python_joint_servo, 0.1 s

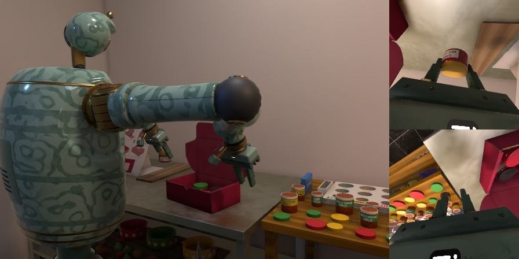R joints 108 72 -116 128 82 -70 77, 447 -299 985, 41 8 -91, -11 99 4, 30. L joints 89 54 -96 126 76 -92 110, 480 215 989, 51 2 -86, -6 100 -1, 54. Torso joints 356. Base. Camera -266 -974 1273, 60 79 -12, 79 -61 -4
right.servo_j([1.883, 1.253, -2.030, 2.228, 1.439, -1.214, 1.347])
right.gripper.move(0.030)
left.servo_j([1.556, 0.934, -1.675, 2.205, 1.332, -1.607, 1.919])
left.gripper.move(0.054)
torso.move(0.356)
base.move(0.000, 0.000, 0.000)

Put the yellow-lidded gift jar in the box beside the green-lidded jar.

right.servo_j([1.883, 1.253, -2.030, 2.227, 1.439, -1.214, 1.346])
left.servo_j([1.552, 0.812, -1.690, 2.292, 1.352, -1.689, 2.023])
left.gripper.move(0.044)
